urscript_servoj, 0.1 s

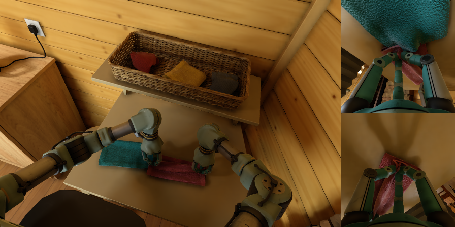R joints 76 36 -99 80 114 -99 -110, 511 -263 25, -16 -10 -98, -98 -9 17, 1, tips 0 -13 145, 5 4 147, -4 4 144. L joints 53 0 -54 70 108 -130 -72, 473 -52 39, -26 -18 -95, 96 7 -28, 1, tips 0 15 145, 4 -1 147, -6 -2 147. Torso joints 349. Base. Camera 118 -174 874, 60 13 -79, 29 -95 7
servoj([1.3250, 0.6310, -1.7205, 1.4037, 1.9869, -1.7196, -1.9133]) # right
rq_move(253) # right
set_thumb([0.000, -0.013, 0.145]) # right
set_index([0.005, 0.004, 0.147]) # right
set_middle([-0.004, 0.004, 0.144]) # right
servoj([0.9204, 0.0072, -0.9468, 1.2173, 1.8782, -2.2641, -1.2576]) # left
rq_move(254) # left
set_thumb([0.000, 0.015, 0.145]) # left
set_index([0.004, -0.001, 0.147]) # left
set_middle([-0.006, -0.002, 0.147]) # left
set_torso([0.349])
set_base([0.000, 0.000, 0.0000])

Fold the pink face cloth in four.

servoj([1.3271, 0.6349, -1.7203, 1.4090, 1.9881, -1.7208, -1.9121]) # right
rq_move(176) # right
set_thumb([0.000, 0.019, 0.122]) # right
set_index([-0.033, -0.019, 0.104]) # right
set_middle([0.029, -0.017, 0.109]) # right
servoj([0.9211, 0.0090, -0.9492, 1.2235, 1.8822, -2.2657, -1.2500]) # left
rq_move(165) # left
set_thumb([0.000, -0.017, 0.123]) # left
set_index([-0.037, 0.021, 0.101]) # left
set_middle([0.035, 0.019, 0.102]) # left
set_base([0.000, 0.000, -0.0002])
